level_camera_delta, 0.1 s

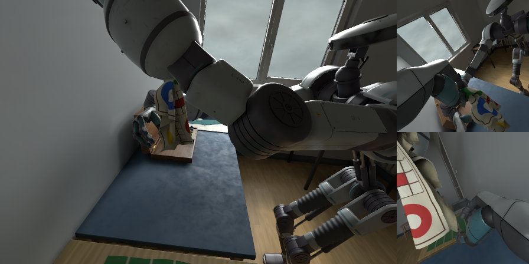R -133 348 616, 55 54 -64, -64 -22 -73, 42, tips 21 27 153, 30 89 155, 6 89 155. L -93 82 598, 16 97 21, -55 26 -80, 0, tips 21 -47 153, 30 -66 155, 6 -65 155. Base. Camera 1401, 3 44 90, 100 -7 0

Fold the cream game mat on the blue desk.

R500500500t500500500i499500500 L500500500500500500501t502485495i499509497m501506497 B500500500
